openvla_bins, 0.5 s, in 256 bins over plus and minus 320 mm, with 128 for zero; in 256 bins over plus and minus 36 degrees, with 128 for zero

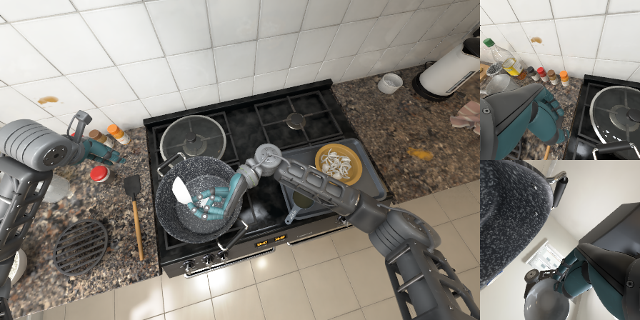R -115 109 480, -99 2 -14, 7 94 -33, 0, tips 14 39 124, 24 51 125, 4 50 125, -10 43 55. L -358 -8 567, 41 34 85, 79 33 -52, 28, tips 15 -25 125, 21 -68 125, 4 -68 125, -12 -69 121. Base. Head 5 67. Camera 1657, 0 -39 -92

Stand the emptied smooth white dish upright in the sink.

131 127 129 149 145 117 0 128 128 128 128 128 128 128 128 128 128 128 128 128 128 128 128 128 128 75 128 128 128 128 128 128 128 128 128 128 128 128 128 128 128 128 128
